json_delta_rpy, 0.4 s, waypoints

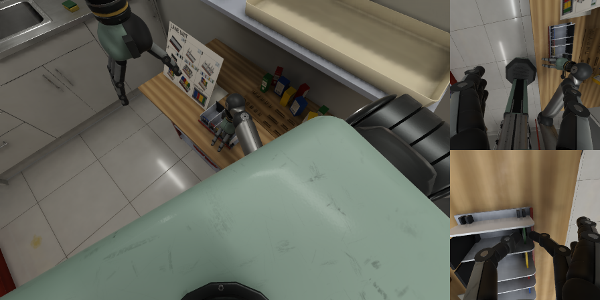R 443 -257 67, -3 13 -99, -24 96 13, 12, tips 0 -16 145, 23 88 140, 0 14 147, -23 87 141. L 484 -39 503, 0 0 -100, 0 -100 0, 126, tips 0 76 145, 23 -74 147, 0 -74 147, -23 -74 147. Base. Head -31 66. Camera 106 -32 819, 35 -21 -91, -52 -86 0

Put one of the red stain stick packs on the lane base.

{"right": {"position": {"x": 0.0, "y": -14.7, "z": 38.7}, "rotation": {"roll": -0.7, "pitch": 0.1, "yaw": -3.1}, "grip": 0.18, "thumb": {"thumb_x": 0.0, "thumb_y": -6.7, "thumb_z": 0.0}, "index": {"index_x": 0.0, "index_y": 13.4, "index_z": -9.5}, "middle": {"middle_x": 0.0, "middle_y": 6.8, "middle_z": 0.1}, "ring": {"ring_x": 0.0, "ring_y": 12.5, "ring_z": -8.5}}, "left": {"position": {"x": -0.1, "y": 0.4, "z": 0.1}}, "base": {"forward": 0.1, "left": 0.2, "turn_left": 0.0}}
